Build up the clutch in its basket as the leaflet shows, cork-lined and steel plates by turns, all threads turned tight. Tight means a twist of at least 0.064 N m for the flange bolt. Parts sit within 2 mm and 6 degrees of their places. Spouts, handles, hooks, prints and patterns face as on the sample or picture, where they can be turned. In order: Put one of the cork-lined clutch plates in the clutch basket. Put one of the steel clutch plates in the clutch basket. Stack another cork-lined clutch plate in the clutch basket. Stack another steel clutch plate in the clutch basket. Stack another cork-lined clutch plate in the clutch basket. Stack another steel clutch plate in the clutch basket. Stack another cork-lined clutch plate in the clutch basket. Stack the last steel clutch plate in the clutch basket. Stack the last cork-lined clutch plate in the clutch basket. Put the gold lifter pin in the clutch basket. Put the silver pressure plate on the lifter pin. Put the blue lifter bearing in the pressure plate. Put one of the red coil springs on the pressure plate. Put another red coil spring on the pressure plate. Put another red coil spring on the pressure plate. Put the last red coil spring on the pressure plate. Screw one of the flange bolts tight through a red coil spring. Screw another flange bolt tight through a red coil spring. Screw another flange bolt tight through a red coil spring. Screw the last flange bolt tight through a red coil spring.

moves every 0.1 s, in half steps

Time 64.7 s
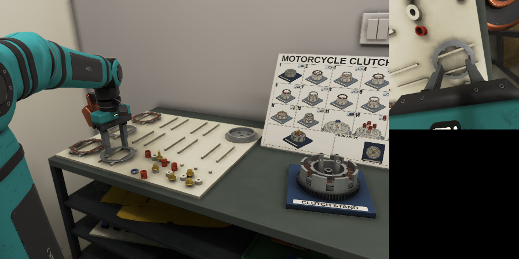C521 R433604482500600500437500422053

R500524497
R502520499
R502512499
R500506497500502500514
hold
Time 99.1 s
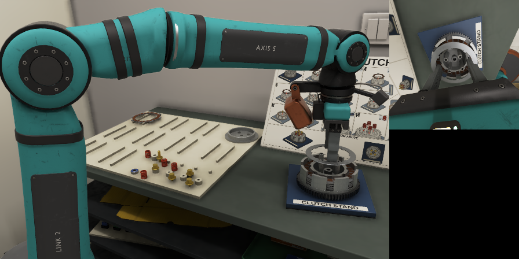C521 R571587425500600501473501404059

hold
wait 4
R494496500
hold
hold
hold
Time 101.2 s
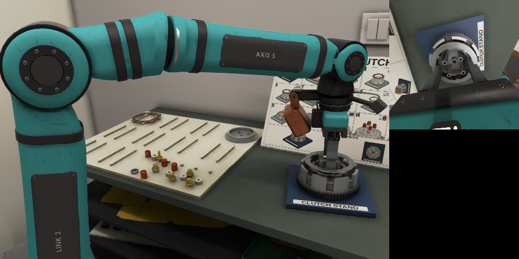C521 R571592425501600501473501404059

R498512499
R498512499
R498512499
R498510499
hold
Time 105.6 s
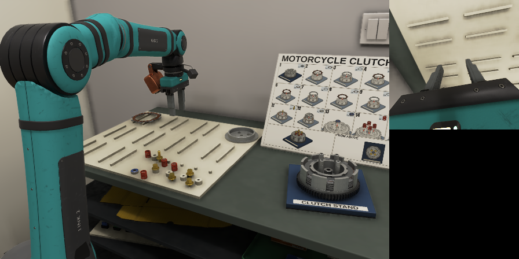C521 R476591528500600500453500411054

R391508616
R392508615501506502500
R392510615501506502500
R395514612501506502500
R404526601503506501500
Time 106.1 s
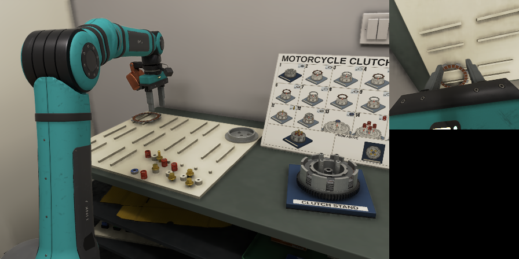C521 R455593550500600499450500414054

R419536587503506501500
R440540564
R459534541501504502500
R478522521
hold
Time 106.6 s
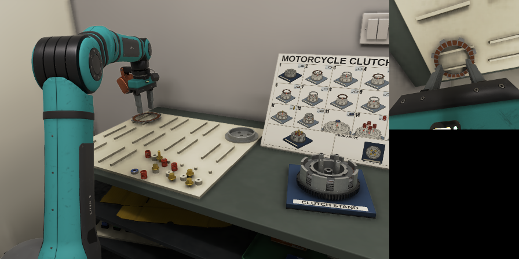C521 R443600563500600500447500415054

hold
hold
R502498499
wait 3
R502498496
R505498497
hold
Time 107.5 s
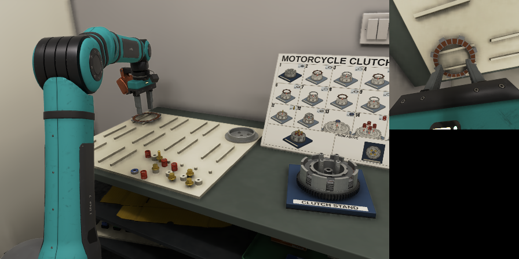C521 R443601563500600500447500415054

hold
R502496496
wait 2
R501504497
R501512497
R501522497
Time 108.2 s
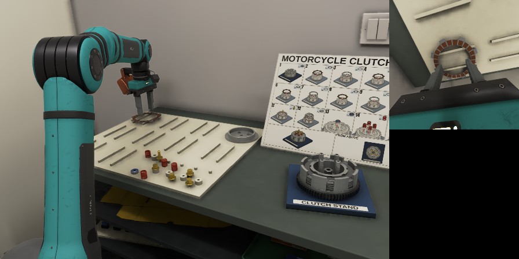C521 R444601563500600500447500415054

R501526497
R501526497
R501522497
R501516497
R501508497500500500514
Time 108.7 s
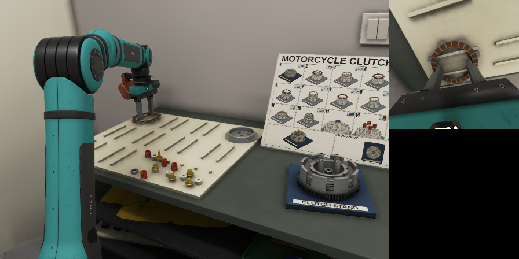C521 R443606563500600500447500415054

hold
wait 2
R501494497
R501482497
R501468497
R501456497
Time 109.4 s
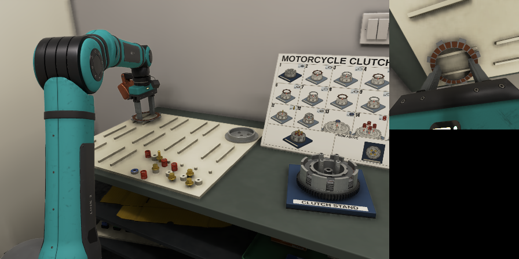C521 R443605563500600500447500415065

R501456497
R501466497
hold
hold
hold
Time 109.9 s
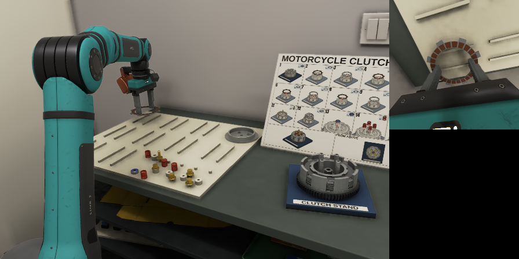C521 R443600563500600500447500415065

hold
R510486489
R521474477
R541454453
R562440430
R582438408
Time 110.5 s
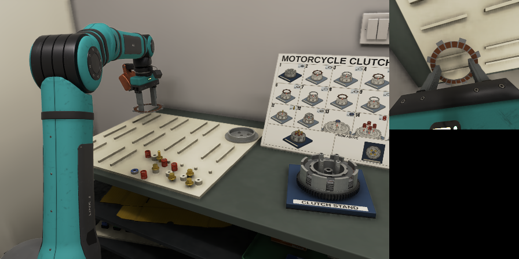C521 R448595558500600500447500415065

R595446395
R602462388
R606476384
R607486381
R607490381
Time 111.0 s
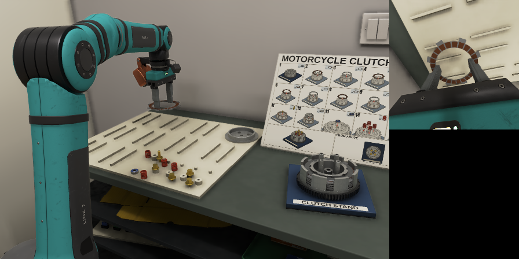C521 R467588538499600500447500415065

R607492381
R607492381
R607492381
R607492381
R607492381
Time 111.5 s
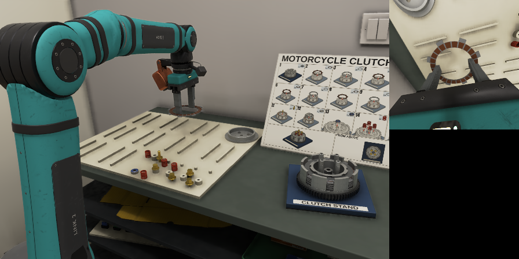C521 R487587516499600501447500415065

R607494381
R607492381
R607494381
R608492383
R607492381
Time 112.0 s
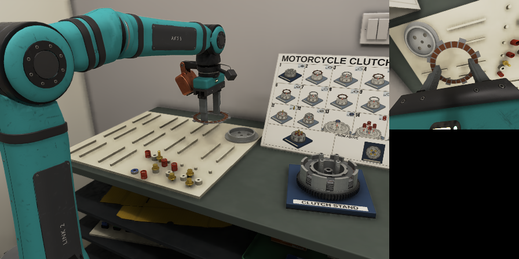C521 R507586494499600501447500415065

R607494381
R607494381
R607492381
R607492381
R607492381
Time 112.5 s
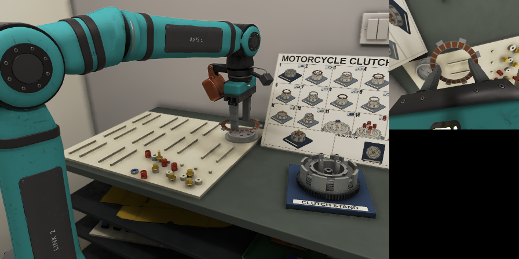C521 R528585471499600501447500415065

R608494383
R608494383
R608494383
R607492381
R607492381
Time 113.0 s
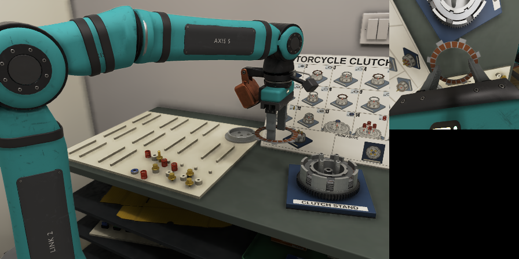C521 R548584450499600501447500415065

R607492381
R605494385
R595498396
R579504412
R553514438
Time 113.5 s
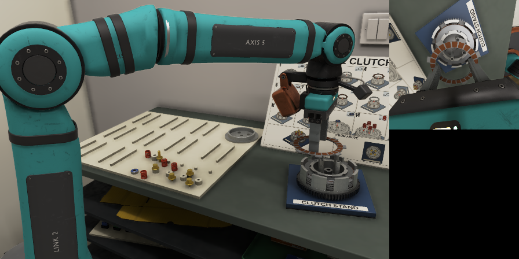C521 R567584429499600501447500415065

R531522464
R513518483
hold
R501502497
hold
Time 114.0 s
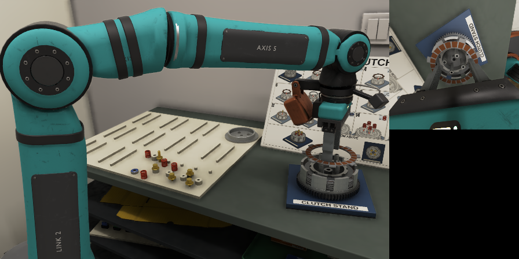C521 R571587424500600500447500415065

hold
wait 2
R496498500
R494498502
hold
hold
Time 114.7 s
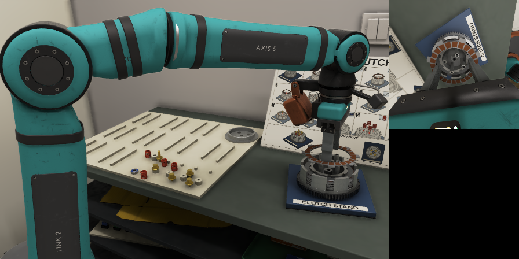C521 R571587425500600500447500415065

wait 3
R499502498
R499506498
R499510498
R496512498
R496512498
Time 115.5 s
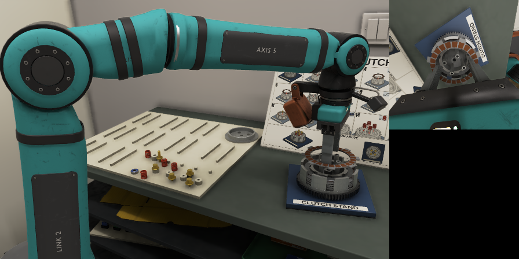C521 R571589425500600500447500415065

R496512498
R497512499
R499512498
R499512498
R499512498
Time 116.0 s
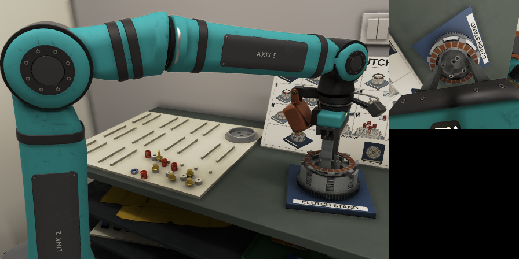C521 R571592424500600500447500415065

R497512499
R497512499
R497512499
R497510499
hold
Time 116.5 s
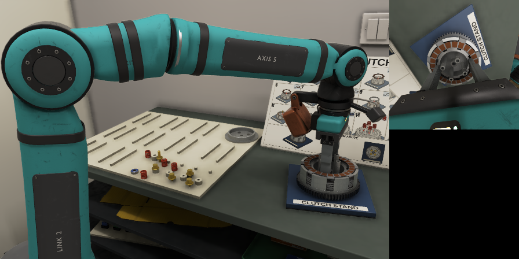C521 R571595425500600500447500415065

hold
hold
R497496499500500500493
hold
hold
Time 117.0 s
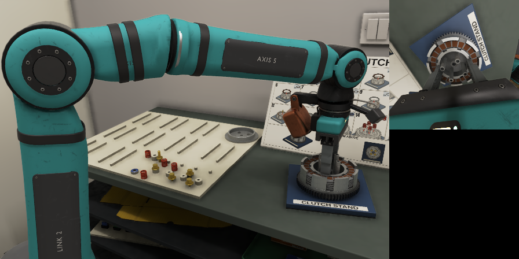C521 R571595425500600500447500415058

hold
R499498498
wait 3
R497482499
R496464500
R489438502
R478424507
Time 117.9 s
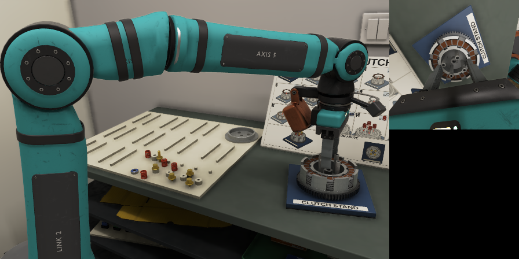C521 R571590425500600500447500415058

R450434518
R419456532502500499463
R388480544
R369496554
R361502557
